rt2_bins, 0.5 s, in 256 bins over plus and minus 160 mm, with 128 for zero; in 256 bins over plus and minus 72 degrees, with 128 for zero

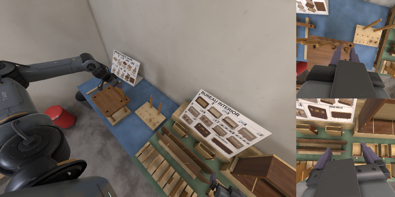R 410 -248 386, 60 -3 -80, 19 -97 18, 94. L 403 578 388, 38 0 -93, 0 -100 0, 30. Base. Head 46 57. Camera 209 50 997, 38 39 -84, 72 -69 0

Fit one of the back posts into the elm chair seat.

0 128 128 128 128 128 128 0 127 75 139 128 128 128 184 128 128 128 128 128
